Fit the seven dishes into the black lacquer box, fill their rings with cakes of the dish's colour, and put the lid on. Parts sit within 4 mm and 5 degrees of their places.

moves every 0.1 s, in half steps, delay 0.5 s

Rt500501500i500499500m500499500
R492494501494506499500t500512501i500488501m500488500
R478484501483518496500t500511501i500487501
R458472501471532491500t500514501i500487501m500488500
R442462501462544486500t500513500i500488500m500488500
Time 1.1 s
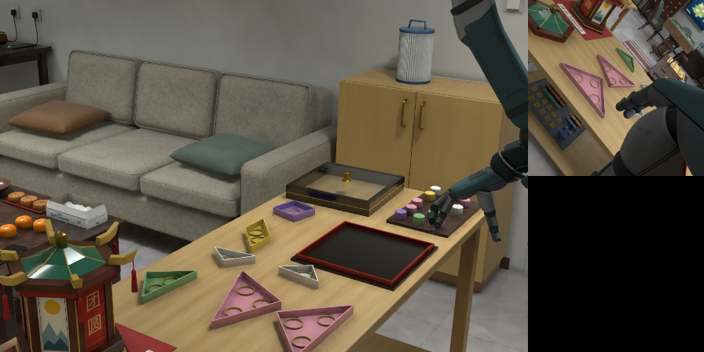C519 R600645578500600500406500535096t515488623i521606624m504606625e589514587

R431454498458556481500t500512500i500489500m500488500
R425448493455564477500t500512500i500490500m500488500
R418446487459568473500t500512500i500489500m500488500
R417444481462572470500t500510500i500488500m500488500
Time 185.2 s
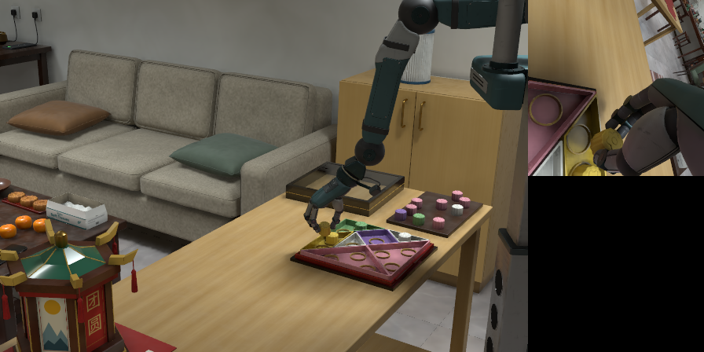C519 R542691689502597525402507481025t516526625i521567625m504566626e591552683

R498528498
R498534498
R500530498
R501520494
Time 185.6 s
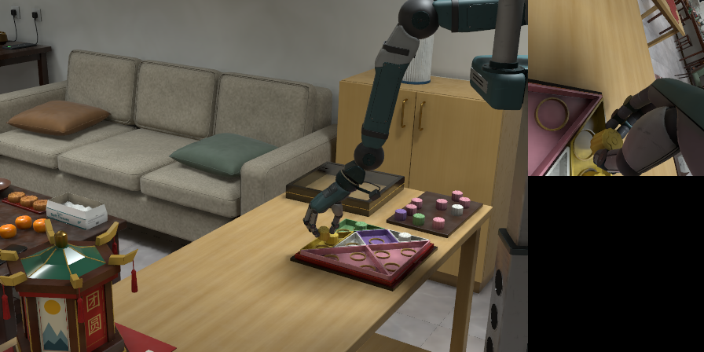C519 R541693688502597525402507480025t516526625i521567625m504566626e591554681

R499508492
R499502494
R500502498500500500500
hold
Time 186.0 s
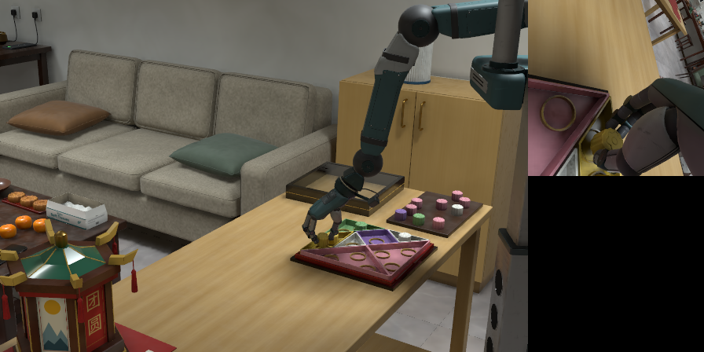C519 R541698688502597525402507480025t516526625i521567625m504566626e591559681

hold
hold
Rt499493500i500508500m500508500
Rt499492500i500509500m500510499
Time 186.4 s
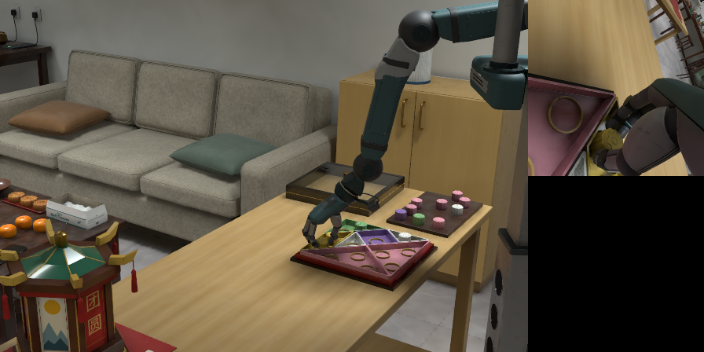C519 R541700687502597524402507480025t516526625i521567625m504566626e592562681

R500496500t499492499m500507499
R500490502t500498500i500501500m500503500
R502478502
R506468503m500499500
R524476519500506500500t500501500m500499500
R544492533500510500500
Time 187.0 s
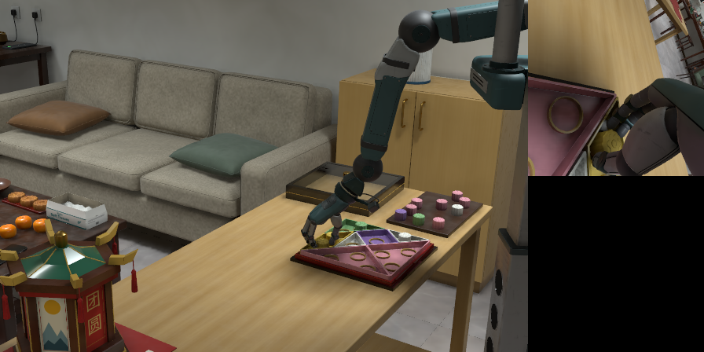C519 R541700687502597524402507480036t515522625i521573625m504572625e592562681

R537504528500508500500
R518506512500504500500
R505490507
R508466513500504500500
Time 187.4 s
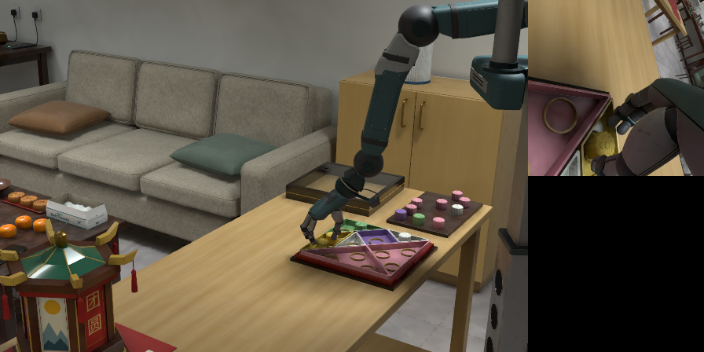C519 R541696687502597524402507480040t515519625i521574625m504575625e591558681

R523448540496516500500
R542446568492528503500
R561456590490536503500
R576470602490542503500
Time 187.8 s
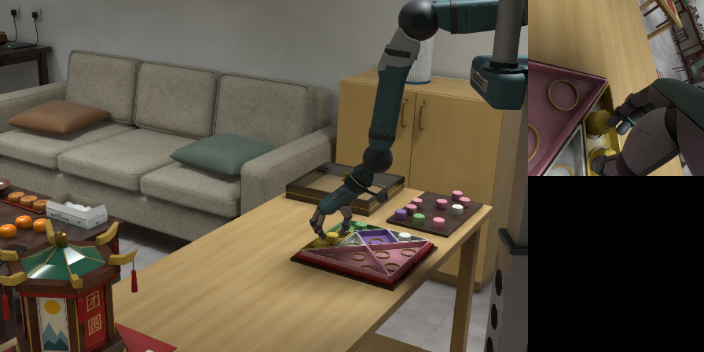C519 R547696692502597524401506485039t515520624i521574625m504574625e592556684

R587484605491546505500
R594492602491548507500
R602498595491548507500
R607500590491550507500
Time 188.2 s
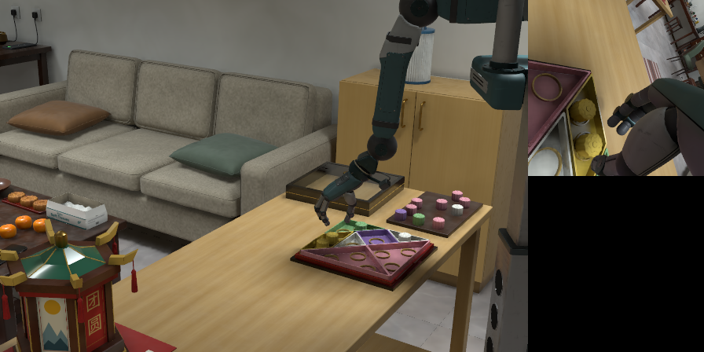C519 R552687699504598521400505495039t515520624i521574625m504574625e593547690

R612504584491550507500
R613510575491550507500
R608520562493546509500
R594530547495540507500
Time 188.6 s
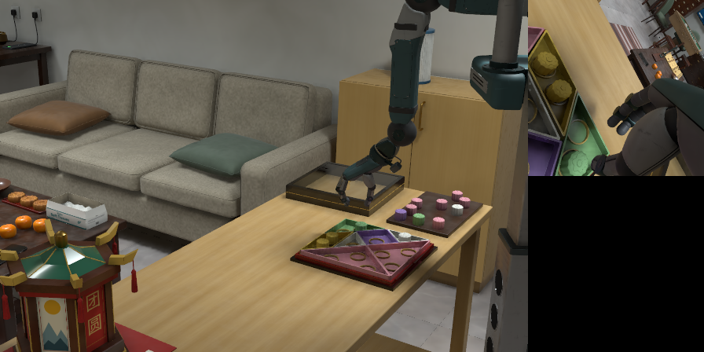C519 R568683719505599512403502526039t515520624i521574625m504574625e599542706

R562536531496526504500
R530538515
R511526505
hold
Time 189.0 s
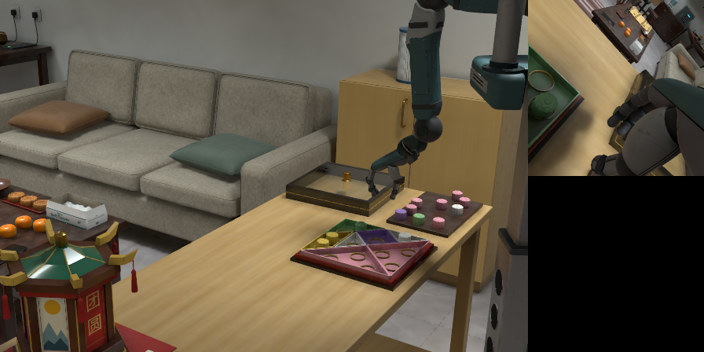C519 R589684735503600503419500558039t515520624i521574625m504574625e609543723

R500500504500500500500
hold
hold
R496518504
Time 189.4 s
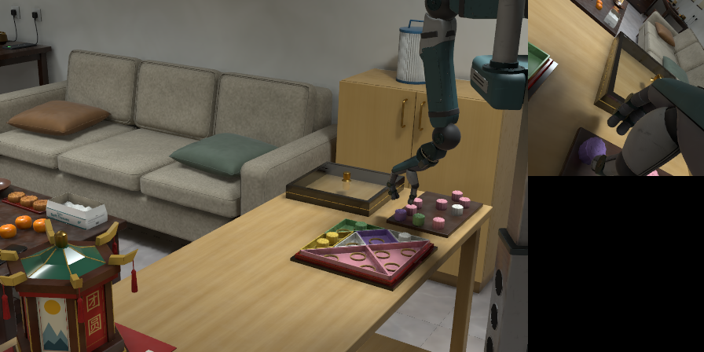C519 R602690741499600500432499573039t515520624i521574625m504574625e617550732

R493538507
R495546507
R498540502
R500526500
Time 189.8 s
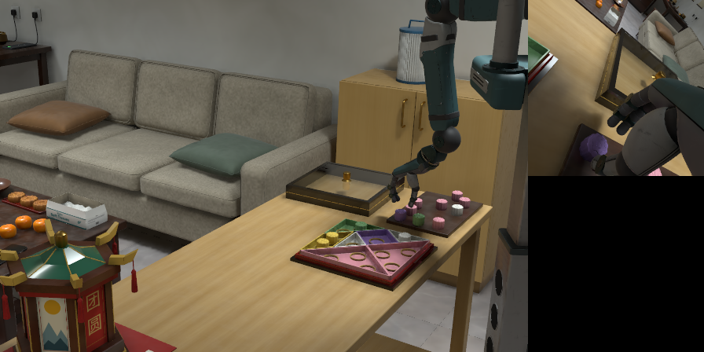C519 R603692742499600500432500573039t515520624i521574625m504574625e617552732

hold
hold
hold
Rt501507500i500497501m500497501
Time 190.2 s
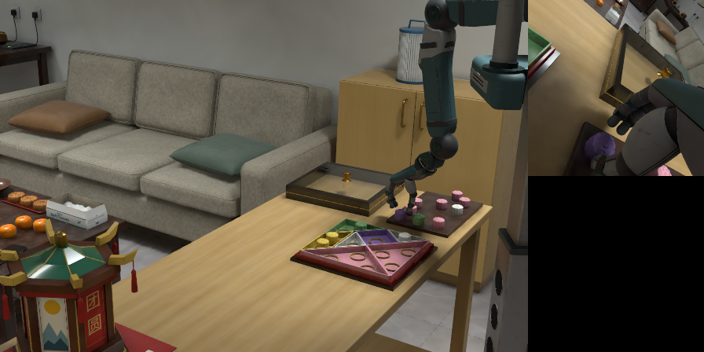C519 R602698743500600500432500573039t515520624i521574625m504574625e617557732

hold
Rt501507500i500497500m500497500
Ri500495500m500496500
Ri500495499m500496499
Rm500496500
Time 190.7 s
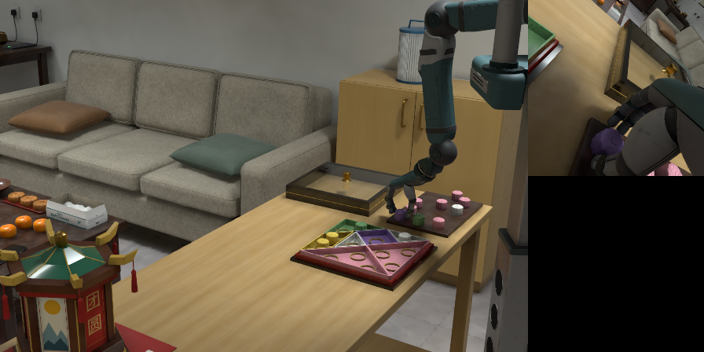C519 R601701743499600500432500573039t515520624i521574625m504574625e618561732

hold
Rm500498500
hold
hold
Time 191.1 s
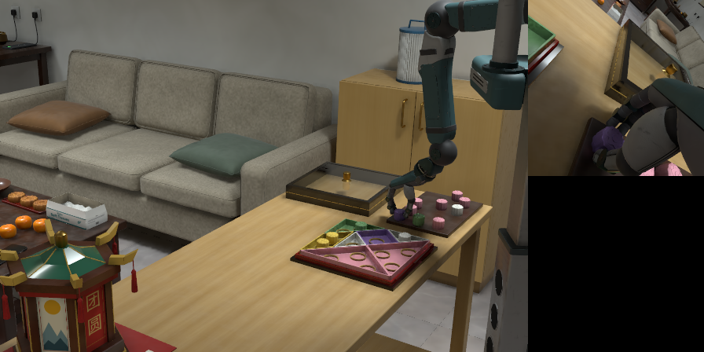C519 R601701743499600500432500573029t516527625i521570626m504571626e618561732

R502478500
R498458496
R486444485498498502500
R470446465496496504500
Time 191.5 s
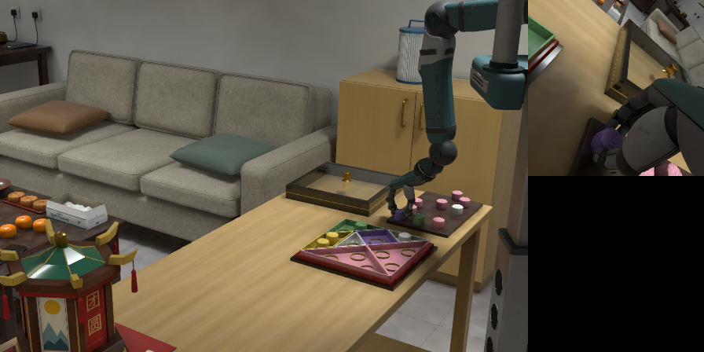C519 R601701743499600500432500573025t516527625i521566625m504567626e618561732

R448458436491494507500
R433474407487492512500
R429488387485492512500
R432496381483492512500
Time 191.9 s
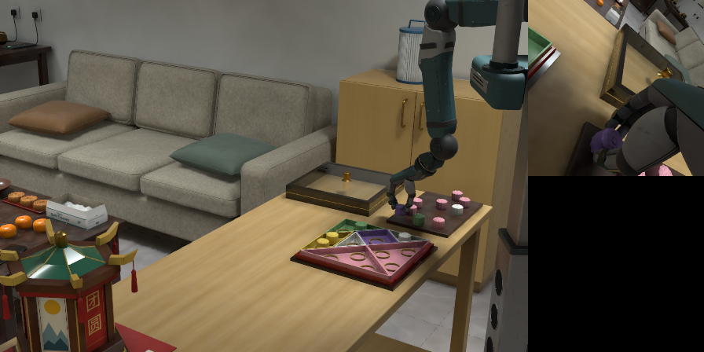C519 R601696742499600500432500573025t516527625i521566625m504567626e617557732

R444506384483492510500
R455514392485492510500
R471522423489494507500
R485524455
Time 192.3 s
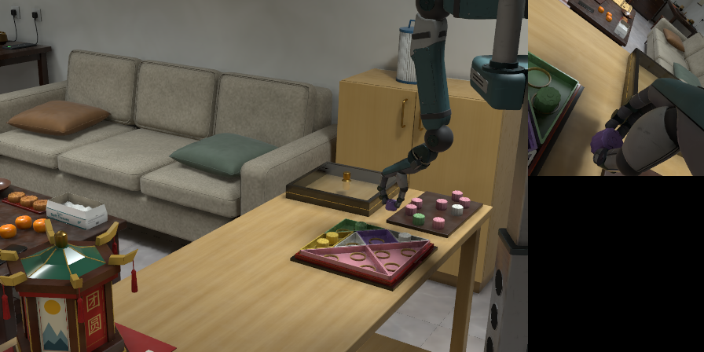C519 R591688728493600493428500570025t516527625i521566625m504567626e609549723

R494516481
R499506492498500500500
hold
R500500498
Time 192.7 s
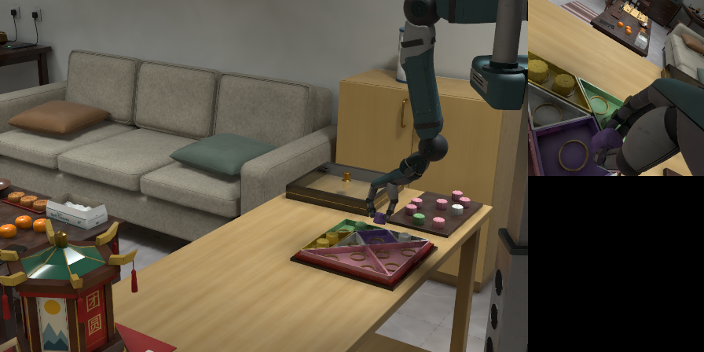C519 R580690705487598482424502565025t516527625i521566625m504567626e599550706

R500502500
R498514500
R498528498
R500534498
